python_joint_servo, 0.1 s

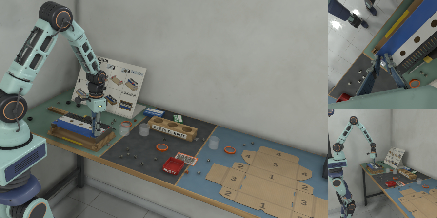R joints 21 30 7 121 -7 30 25, 426 -109 91, 0 0 -100, 56 83 0, 17. Torso joints 427. Base. Camera -780 -921 962, 83 33 -45, 41 -91 9
arm.servo_j([0.372, 0.521, 0.122, 2.106, -0.125, 0.522, 0.437])
arm.gripper.move(0.017)
torso.move(0.427)
base.move(0.000, 0.000, 0.000)

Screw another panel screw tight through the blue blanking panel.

arm.servo_j([0.482, 0.535, 0.245, 2.099, -0.233, 0.541, 0.060])
